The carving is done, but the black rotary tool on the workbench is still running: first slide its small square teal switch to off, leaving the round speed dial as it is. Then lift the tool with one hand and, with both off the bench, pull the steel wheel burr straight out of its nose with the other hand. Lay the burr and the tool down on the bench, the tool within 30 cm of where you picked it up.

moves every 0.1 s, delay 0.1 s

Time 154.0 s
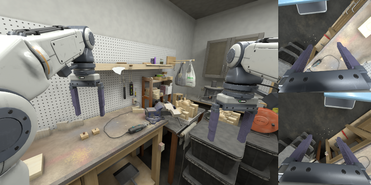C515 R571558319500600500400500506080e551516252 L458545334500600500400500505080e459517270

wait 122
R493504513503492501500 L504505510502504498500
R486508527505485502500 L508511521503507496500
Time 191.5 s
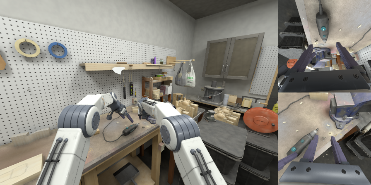C515 R510601429500574567600502498040e532548316 L481599421534581548420498560075e459540317

hold
R500500500
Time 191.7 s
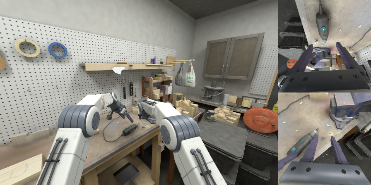C515 R510601429500574567600502498040e532548316 L481599421534581548420498560075e459540317

hold
hold
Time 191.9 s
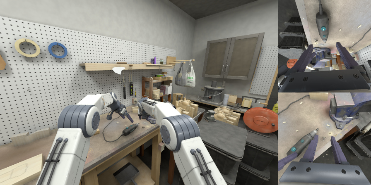C515 R510601429500574567600502498040e532548316 L481599421534581548420498560075e459540317

hold
hold
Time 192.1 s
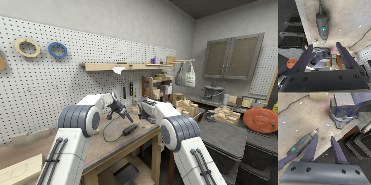C515 R510601429500574567600502498040e532548316 L481599421534581548420498560075e459540317

hold
hold
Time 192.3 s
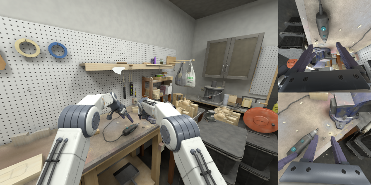C515 R510601429500574567600502498040e532548316 L481599421534581548420498560075e459540317

hold
hold
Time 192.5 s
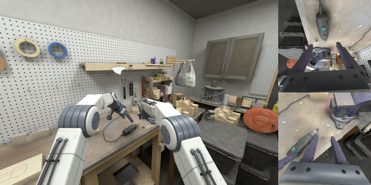C515 R510601429500574567600502498040e532548316 L481599421534581548420498560075e459540317

hold
hold
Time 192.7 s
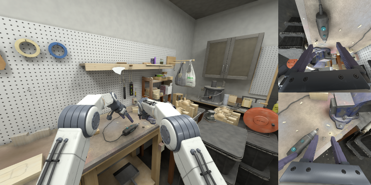C515 R510601429500574567600502498040e532548316 L481599421534581548420498560075e459540317

hold
hold
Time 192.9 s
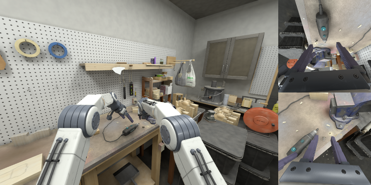C515 R510601429500574567600502498040e532548316 L481599421534581548420498560075e459540317

done
